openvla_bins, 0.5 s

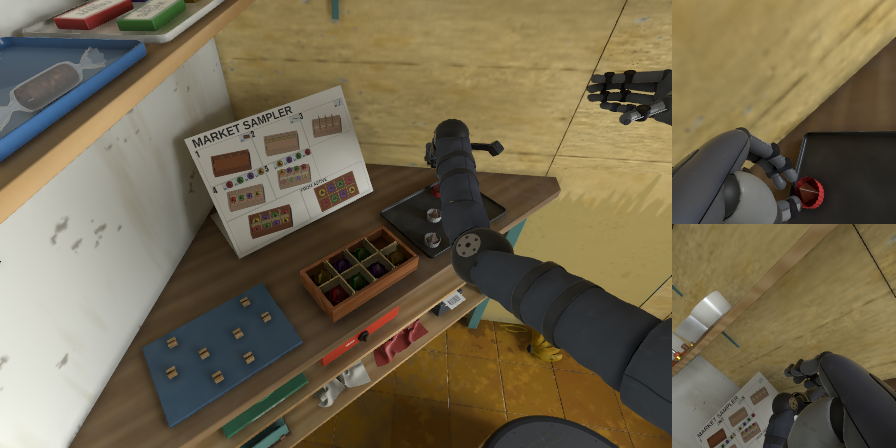R 419 -190 557, -97 7 25, 14 -70 70, 96, tips 15 -12 123, 21 106 124, 4 106 125, -13 107 122, -28 104 102. L 283 -127 996, -1 68 74, -24 71 -66, 13, tips 15 -33 125, 24 -61 125, 7 -61 125, -9 -41 66, -22 -39 59. Camera 693, -3 -71 -71

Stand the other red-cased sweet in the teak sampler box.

128 128 128 128 128 128 255 128 128 128 128 128 128 128 128 128 128 128 128 128 128 128 131 129 134 127 131 131 36 128 128 128 128 128 128 128 128 128 128 128 128 128 128 128
